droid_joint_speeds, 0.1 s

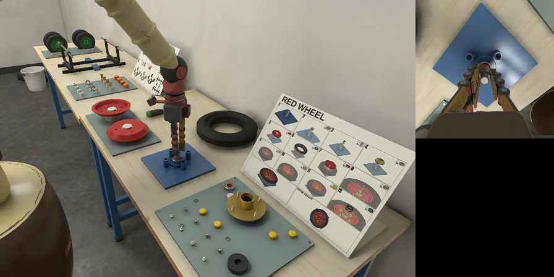R joints -28 19 32 92 0 38 50, 530 264 67, 0 0 -100, -38 -92 0, 20. Torso joints 259. Base. Camera 461 -579 612, 18 84 -52, 98 -19 3

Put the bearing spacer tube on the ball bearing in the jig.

[0.00, 0.01, 0.00, -0.01, 0.00, 0.00, 0.00, 0.74, 0.000, 0.000, 0.000, 0.00]
